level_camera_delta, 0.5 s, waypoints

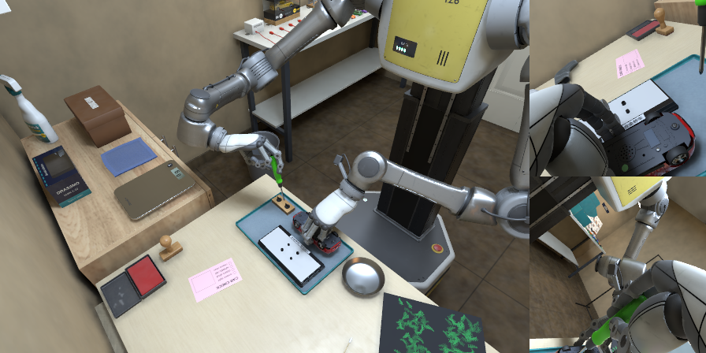R -38 600 636, 47 81 -35, 86 -50 0, 3, tips 21 58 125, 26 78 138, 6 78 139, -11 43 71. L 84 736 527, -16 99 5, 77 10 63, 55, tips 13 -14 134, 25 -85 135, 7 -85 136, -11 -43 71. Base. Camera 777, -6 70 71, 100 8 0

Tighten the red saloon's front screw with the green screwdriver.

R505503496497486503497t506526479i498482496m500481494r500500500 L500500500500500499482t503461490i499521496m499520494r500500494 B500500500
